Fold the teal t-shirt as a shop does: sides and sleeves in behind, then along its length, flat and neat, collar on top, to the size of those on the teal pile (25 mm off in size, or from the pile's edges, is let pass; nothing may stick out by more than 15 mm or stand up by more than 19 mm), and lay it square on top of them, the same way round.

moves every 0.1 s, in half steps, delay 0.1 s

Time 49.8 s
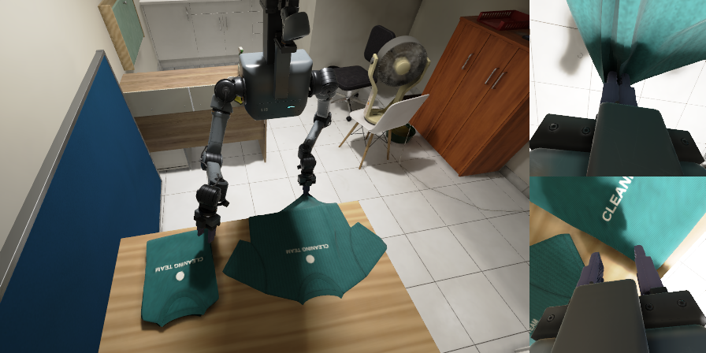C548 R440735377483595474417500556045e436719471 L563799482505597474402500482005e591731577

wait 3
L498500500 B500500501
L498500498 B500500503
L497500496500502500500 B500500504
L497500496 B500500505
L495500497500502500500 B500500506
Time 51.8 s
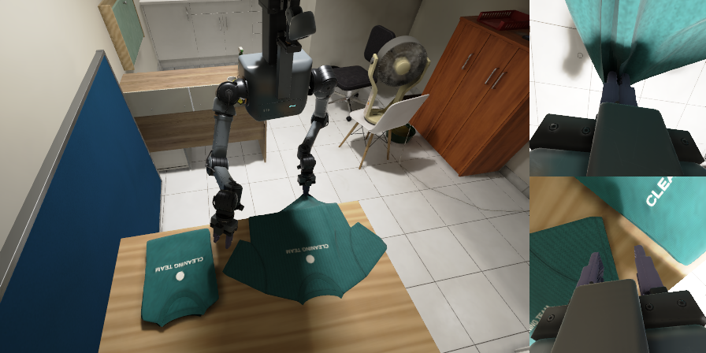C548 R459735370486595473412500547045e445719463 L563799481504596474402500482005e587733579

L485500487500508498500 B500500519
L485500487500508500500 B500500520
L483500487500508500500 B500500520
L481500488500508500500 B500500520
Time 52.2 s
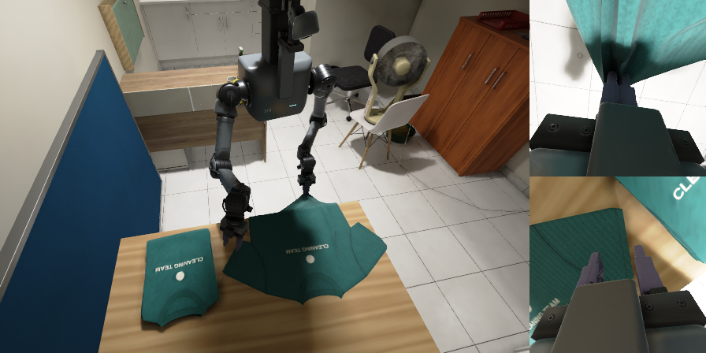C548 R469735367488595472409500542045e449719459 L563799481505596474402500482005e584734580

L483500485500508500500 B500500521
L481500486500510502500 B500500522
L480498484500510500500 B500500523
L481500486500508500500 B500500523
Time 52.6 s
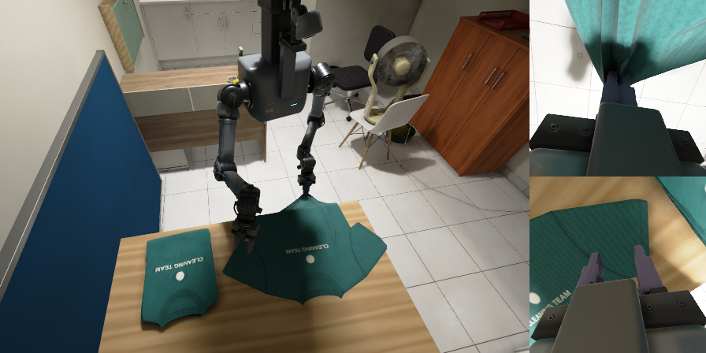C548 R481735364489595471407500535045e455719454 L563799481504597474402500482005e581735581

L481500486500508500500 B500500523
L478500484500510500500 B500500524
L478500484500510500500 B500500524
L480500484500510500500 B500500524
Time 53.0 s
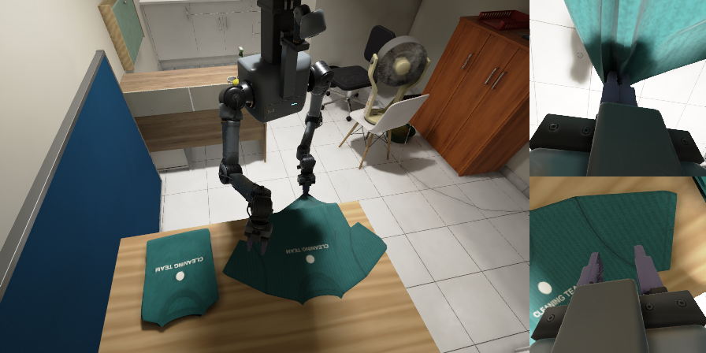C548 R494735362492595470404500529045e462719450 L563799482505596474402500482005e578736582

L480500484500510500500 B500500524
L480500484500510500500 B500500524
L478500484500510500500 B500500524
L478500484500510500500 B500500525
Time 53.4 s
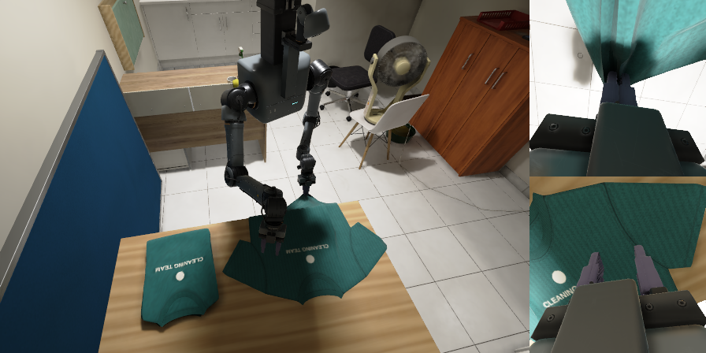C548 R507735361494595470402500521045e469719447 L563799481505596474402500482005e575737583

L478500484500510502500 B500500525
L480498484500510502500 B500500524
L478500484500508500500 B500500524
L478500484500508500500 B500500524
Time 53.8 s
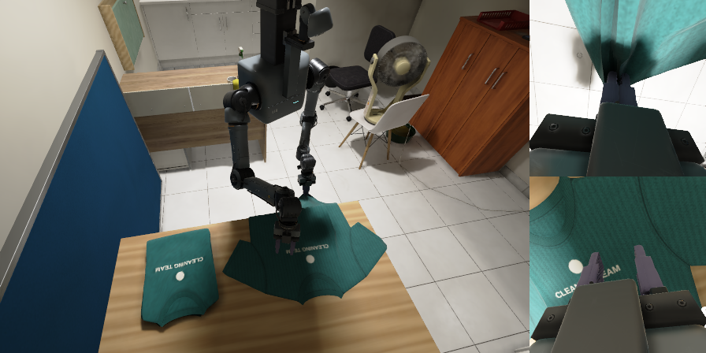C548 R521735361496595469401500514045e476719444 L563799481504597474402500482005e570738584

L480500484500510500500 B500500524
L481500486500510500500 B500500523
L481500486500510500500 B500500522
L481500486500508500500 B500500522
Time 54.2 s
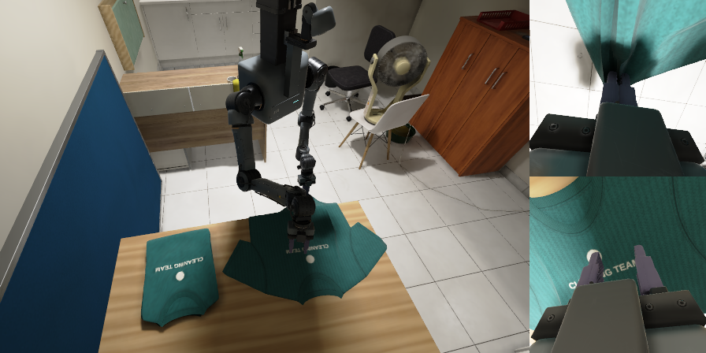C548 R535735362498595469400500506045e484719441 L563799481505597474402500482005e567738584

L481500486500508500500 B500500522
L483500485500508500500 B500500521
L483500487500508500500 B500500520
L483500487500508500500 B500500520
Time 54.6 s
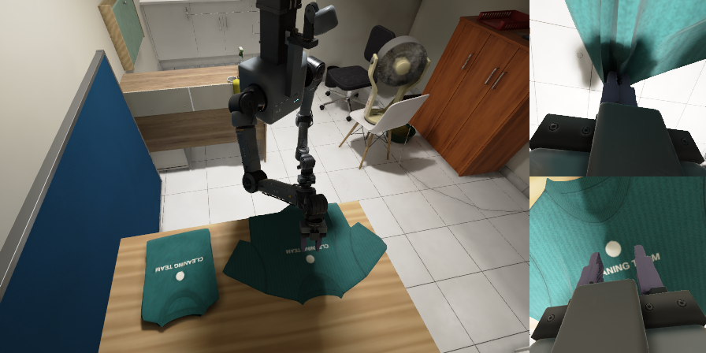C548 R547735364500595469400500500045e490719439 L563799481505597474402500482005e563738585

L483500487500508500500 B500500519
L485500489500508500500 B500500518
L485500489500508500500 B500500518
L485500489498506500500 B500500517
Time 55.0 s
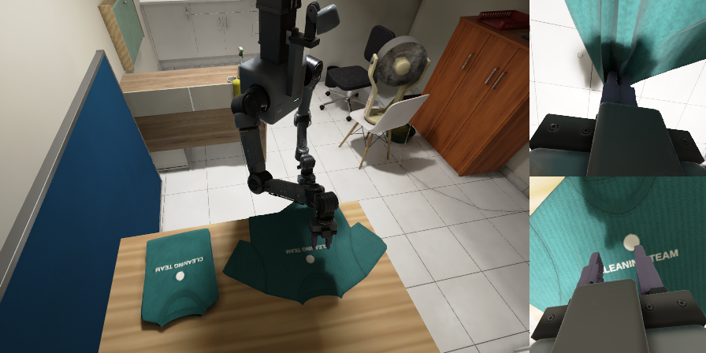C548 R557735366502595469400500494045e497719438 L563799482505597474402500482005e561739585

L488498490498506500500 B500500516
L488500490500506500500 B500500515
L488500490500506500500 B500500514
L488500490500504502500 B500500513
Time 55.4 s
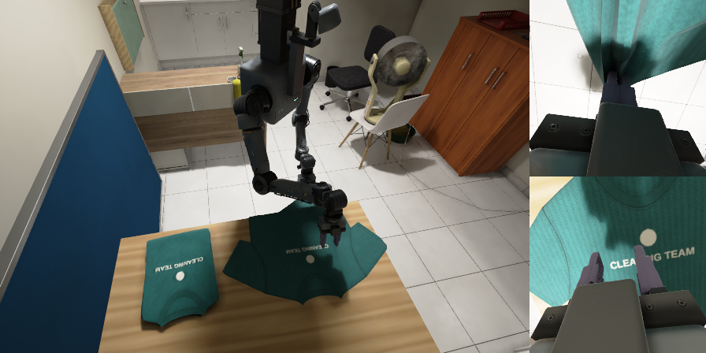C548 R566736369504595469401500489045e502719437 L563799482505596474402500482005e558739585

L488500492500504502500 B500500512
L491500494500504500500 B500500511
L493500495500504500500 B500500509
L493500495500504500500 B500500508
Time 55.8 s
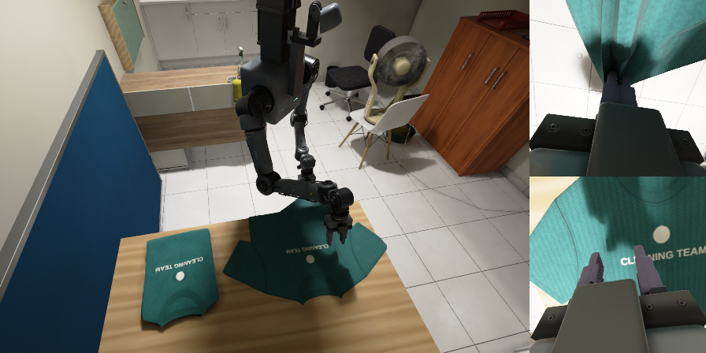C548 R573735371505595470401500485045e506719437 L563799482504596474402500481005e555739585

L493500495500504500500 B500500508
L495500495 B500500507
L497500496500502500500 B500500505
L497500496 B500500504
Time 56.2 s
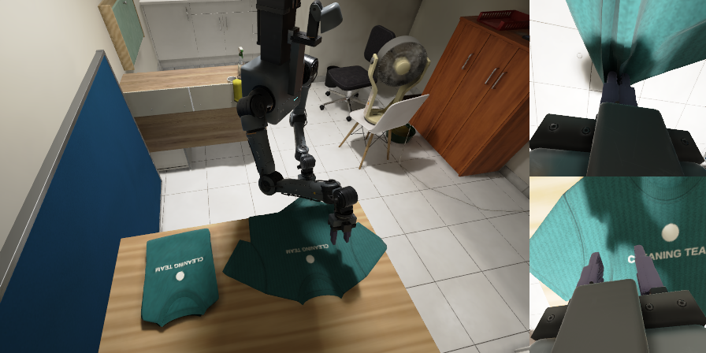C548 R577735372506595470402500482045e509719437 L563799482504596474402500482005e554739585

hold
L498500498 B500500502
hold
hold
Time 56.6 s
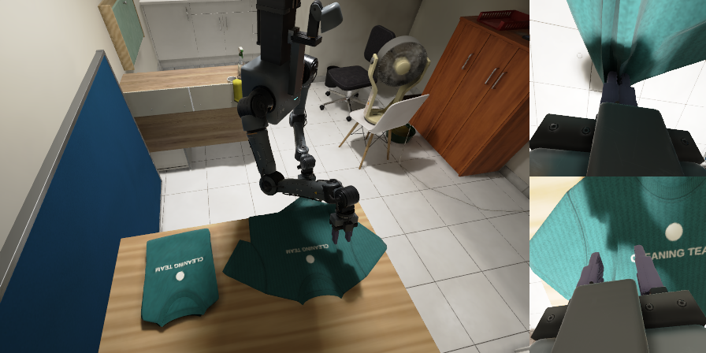C548 R578735373506595470402500482045e509719437 L563799482505596474402500481005e554739585

hold
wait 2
R502502491
R507502482
R512504469
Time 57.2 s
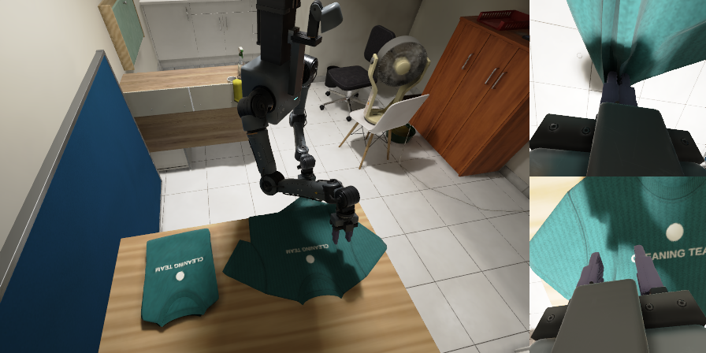C548 R578736372506595470402500482045e510719437 L563799482505596474402500481005e554739585

R514508456
R516514448500502500500
R517518445500502500503
R516522450
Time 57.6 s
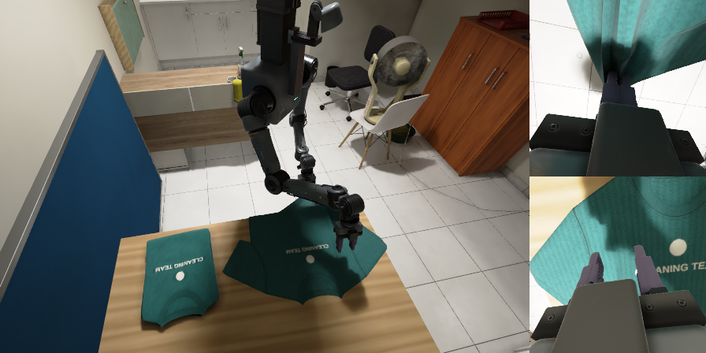C548 R581738363506595470402500482045e516716435 L563799482505596474402500481005e554739585

R515526452498502500500
R513530454
R512532459
R511534465
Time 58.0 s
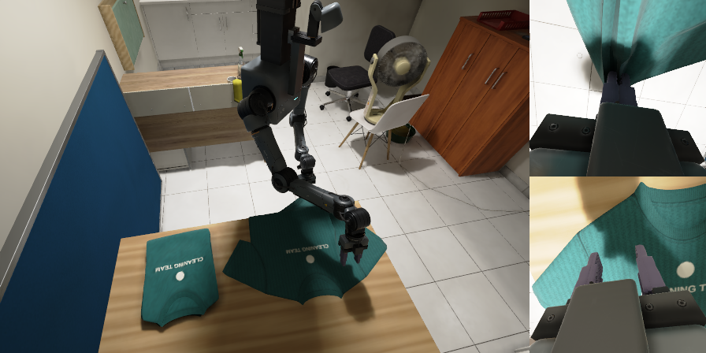C548 R585744352505595470401500483048e524710433 L563799482505596474402500481005e554739585

R508534470500502500500
R507536474
R508538478498502498503
R505540485
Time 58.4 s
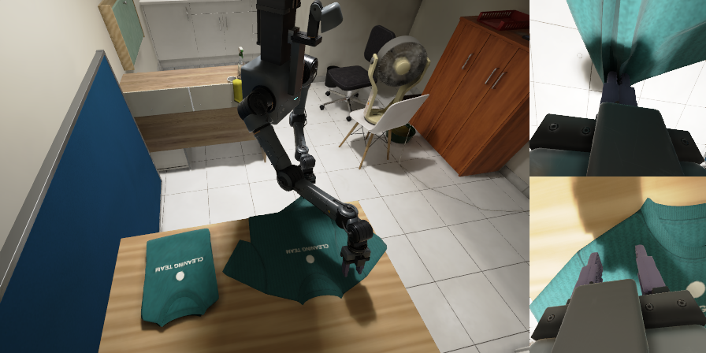C548 R586752345504595470401500484048e529704432 L563799482505596474402500481005e554739585

R502542491500500500500
R503530493
R503518495500500500503
hold
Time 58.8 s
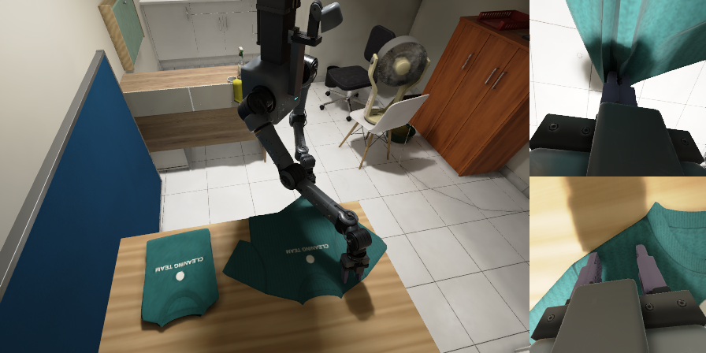C548 R587760343505595470401500485051e531701431 L563799482505596474402500481005e554739585

hold
R498500500
hold
hold
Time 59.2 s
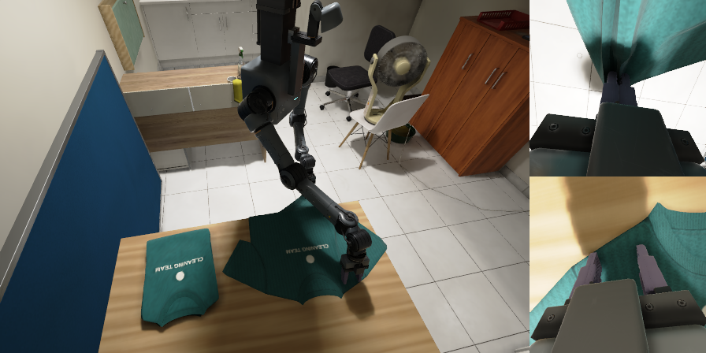C548 R588761342505595470401500485051e531701431 L563799482505596474402500481005e554739585

hold
R500502500
R500506500
R500506500
R500506502500500500497
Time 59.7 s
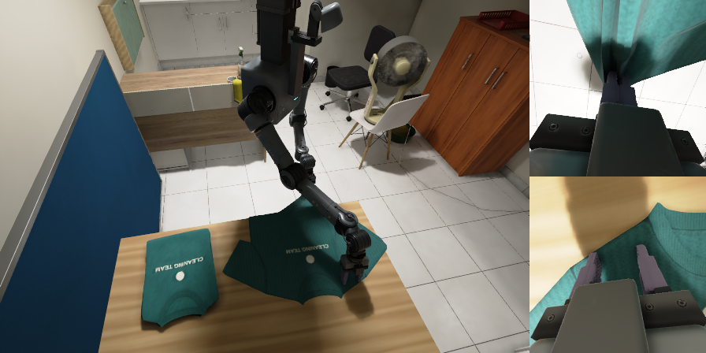C548 R587762342505595470401500485051e531701431 L563799482505596474402500481005e554739585

R500504502500500500509
hold
hold
hold
hold
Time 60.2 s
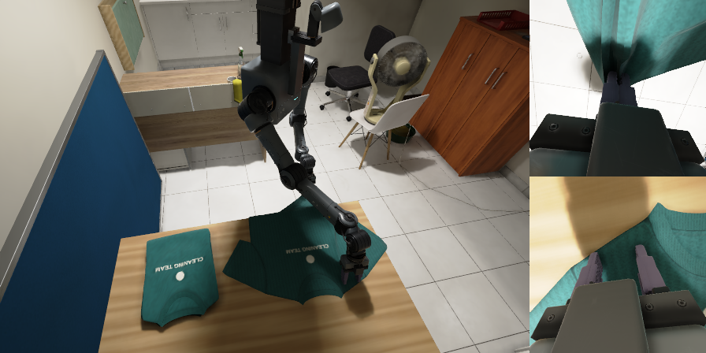C548 R588762342505595469401500485050e531701431 L563799481505596474402500481005e554739585

hold
hold
R498504500500500500495
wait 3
R498504502500500500495
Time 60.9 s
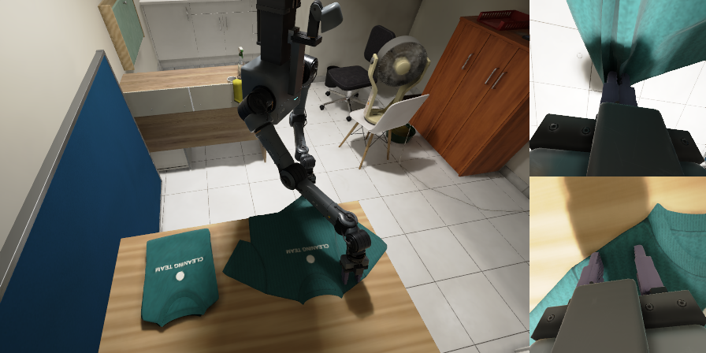C548 R588762342505595469401500485045e531701431 L563799481505596474402500481005e554739585

hold
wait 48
R500504502500500500495
hold
hold
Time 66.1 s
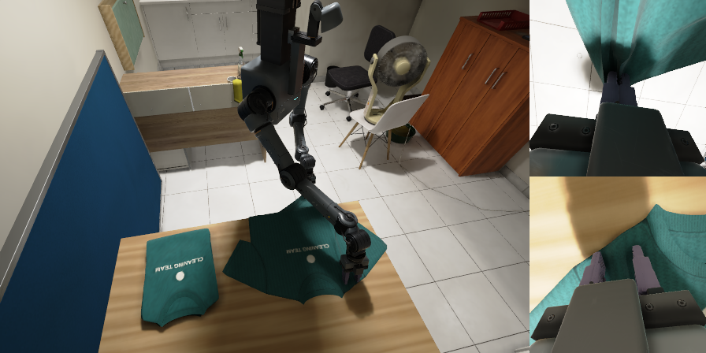C548 R588762342505595469401500485040e531702431 L563799481505596474402500481005e554739585

hold
R498504500502500500497
hold
hold
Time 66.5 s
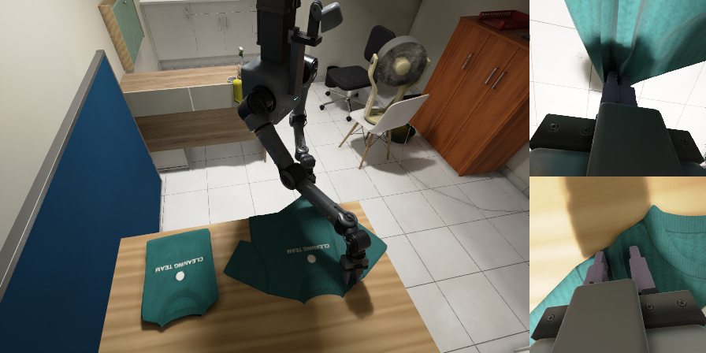C548 R587762342505595470401500485033e531701431 L563799482505596474402500481005e554739585

R500504502500500502497
hold
hold
hold
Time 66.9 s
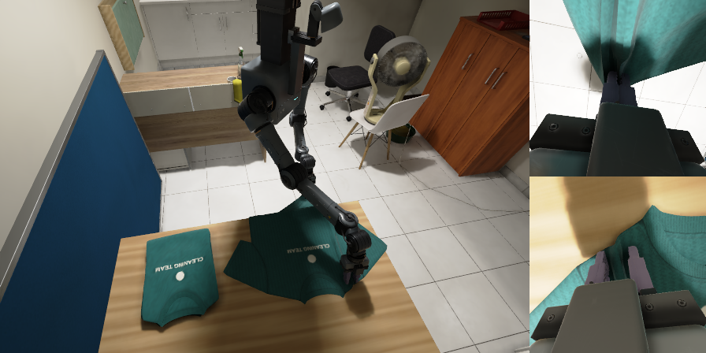C548 R588762342504595470401500485030e532701430 L563799481505596474402500481005e554739585

R498504500500500500495
hold
hold
hold
R498504502500500500495
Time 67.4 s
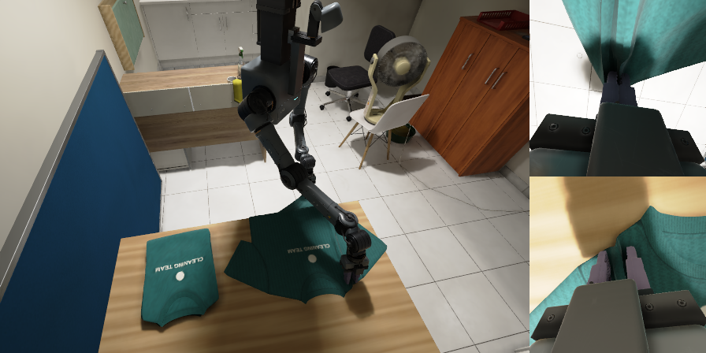C548 R588762342504595470401500485025e532701430 L563799481505596474402500481005e554739585

hold
R500504502500500500497
hold
R500504502500500500497
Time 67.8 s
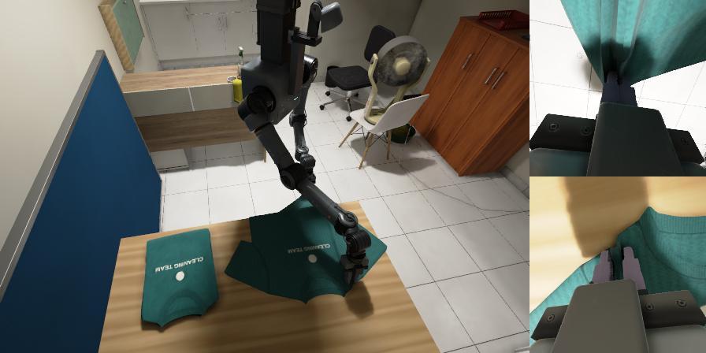C548 R587762342505595470401500485018e531701431 L563799481505596474402500481005e554739585

hold
hold
hold
R498504500500500500495
hold
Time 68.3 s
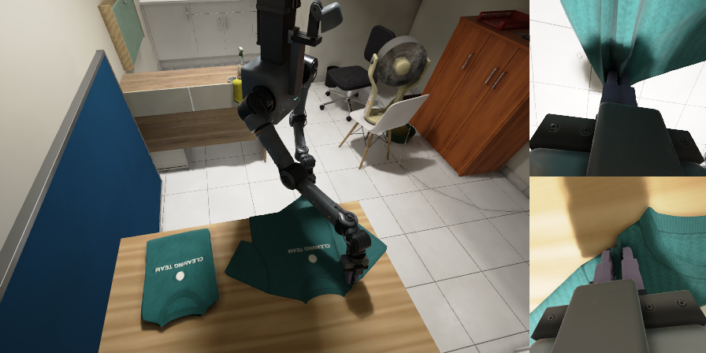C548 R588762342505595469401500485016e531701431 L563799481505596474402500481005e554739585

R498504500500500500497
hold
R498504502500500500497
hold
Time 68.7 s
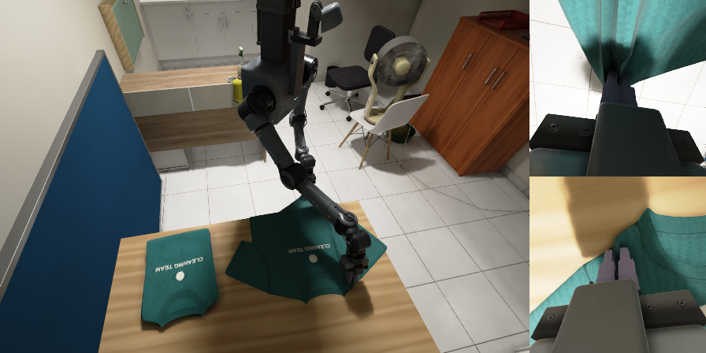C548 R588762342505595469401500485008e531701431 L563799482505596474402500481005e554739585

R500506500
hold
hold
R498504502500500500490
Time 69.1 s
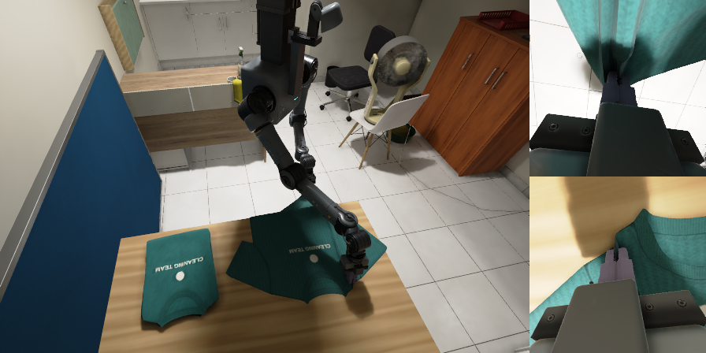C548 R588762342505595469401500485004e531701431 L563799481505596474402500481005e554739585

hold
hold
hold
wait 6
R500498500e502492500 L500494500e500494500
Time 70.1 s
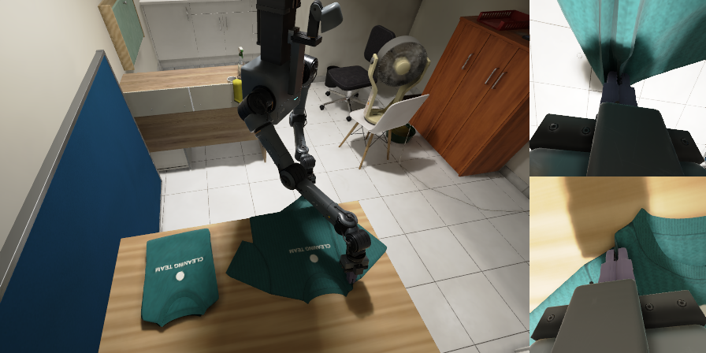C548 R587762342505595469401500485004e531701431 L563799481505596474402500481005e554739585

R500492500e502484500 L500486500e500486500
R500482500e500478500 L500480500e500480500
R500474500e500474500 L500476500e500474500
R500468500e500468500 L500470500e498468500
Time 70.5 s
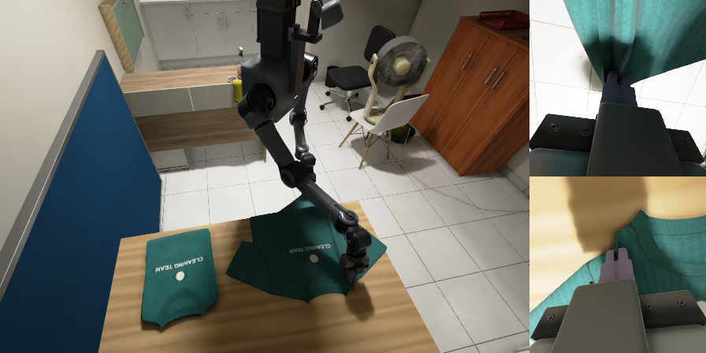C548 R587759342505595469401500485004e531699431 L563795482505596474402500481005e554736585

R500462500e500462500 L500462500e498462500
R500456500e500458500 L500456500e500460500
R502452500e498458498 L500452500e502458502
R502450500e498458498 L502450500e504458501
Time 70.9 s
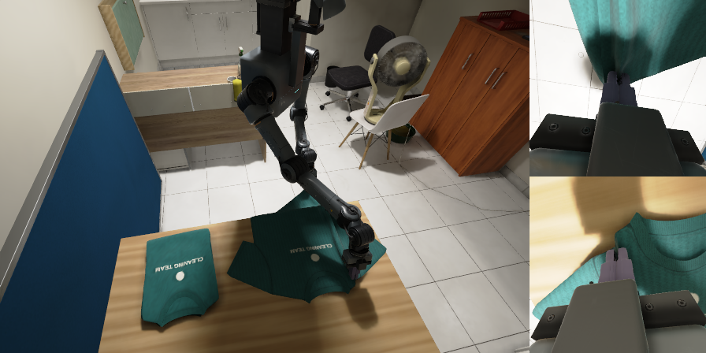C548 R587750343505595469401500485004e531691431 L563786482505596474402500481005e554728585

R500454498e500458500 L500454500e502458500
R500456498e500458500 L500456500e500460500
R500458500e500460500 L500458498e500460500
R500458500e500460500 L500460498e500460500
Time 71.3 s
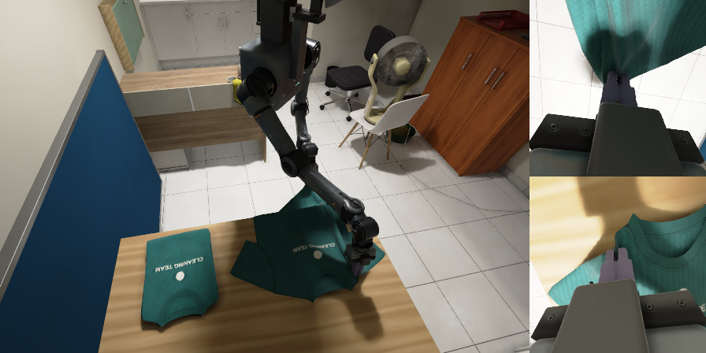C548 R587739342505595469401500485004e531681431 L563776482505596474402500481005e554719586

R500460500e500460500 L500460500e498460500
R500462500e500460500 L500462500e498460500
R500460500e500460500 L500460500e500460500
R502460500e500458500 L500460500e500460500
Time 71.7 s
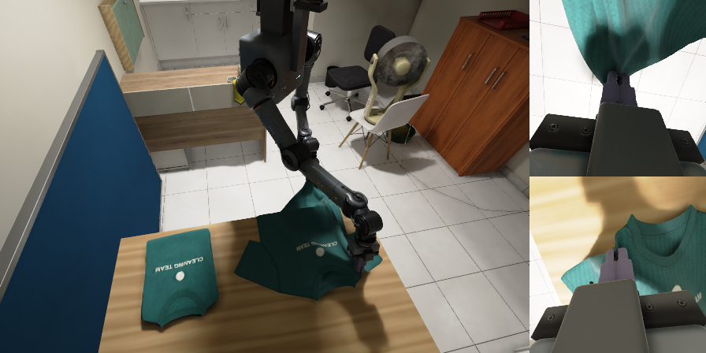C548 R587731343505595469401500485004e531672431 L563767482505596474402500481005e554709585

R502458500e500458498 L500458500e500460500
R500460500e500458500 L500460500e498460500
R500458498e500460500 L500458500e500460500
R500462500e500460500 L500462500e500460500
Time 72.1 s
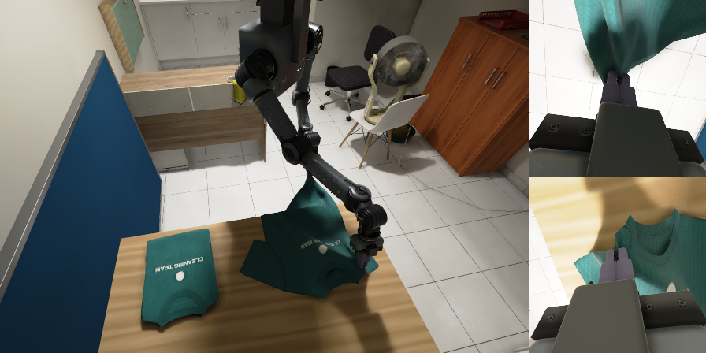C548 R587721343505595469401500485004e531663431 L563758482505596474402500481005e554700585

R500460500e500460500 L502462498e500460500
R500460500e500460500 L502460500e498460498
R500460500e500460498 L500460500e498460500
R500458500e500458498 L498458500e500460500
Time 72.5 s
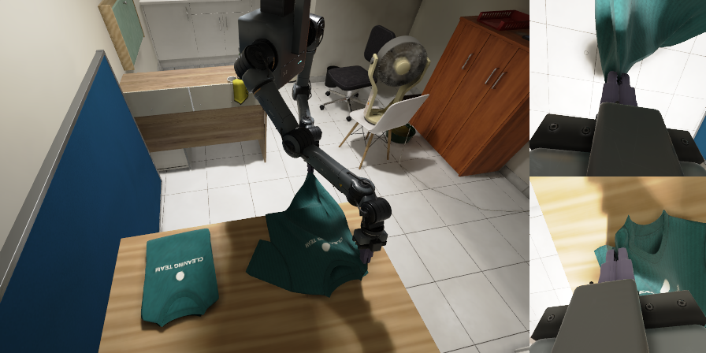C548 R587712343505595469401500485004e531654431 L563749482505596474402500481005e554691585

R500458500e500458500 L500460500e500460500
R500460498e500458500 L502462500e500460500
R500458500e500458500 L500458500e500460500
R500460500e500458500 L500458500e500460500
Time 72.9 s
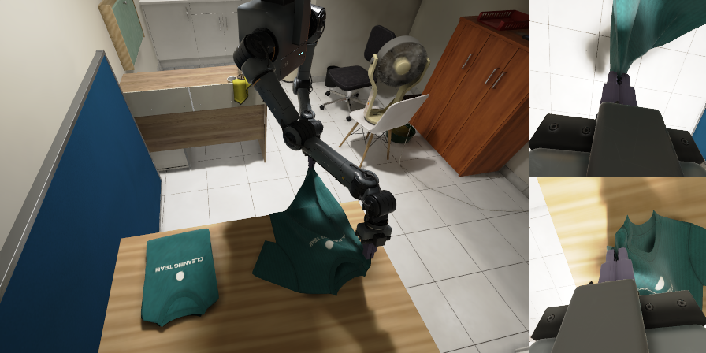C548 R587703342505595469401500485004e531645431 L563740482505596474402500481005e554682585

R502460500e500458498 L500458500e500460500
R500460500e500458498 L500462500e500460500
R500458500e500458500 L500460498e500458500
R500456500e500458500 L500456500e500458500
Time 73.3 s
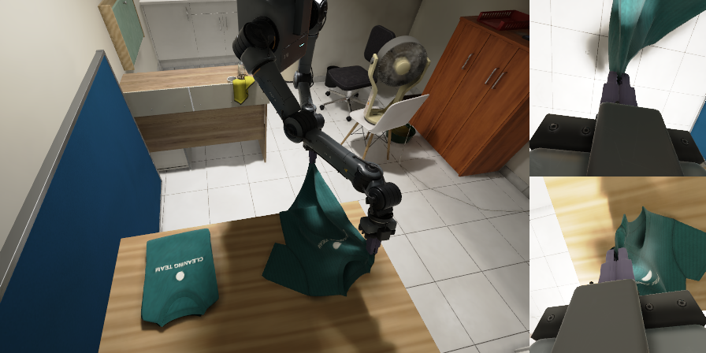C548 R587694342505595469401500485004e531636431 L563731482505596474402500481005e554673585

R500456500e500458500 L500456500e498460500
R500460500e500458500 L500460500e498460500
R500460500e500458498 L500460500e500460500
R500458498e500458498 L500458500e500460500
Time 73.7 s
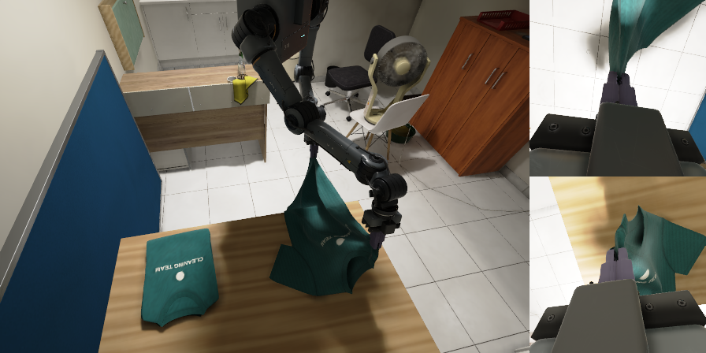C548 R587685343505595469401500485004e531627431 L563721482505596474402500481005e554664585

R500458498e500458500 L500460500e500460500
R500458500e500458500 L500460498e500460500
R500458502e500460500 L500458500e500460500
R500460500e500460500 L500460500e498460500
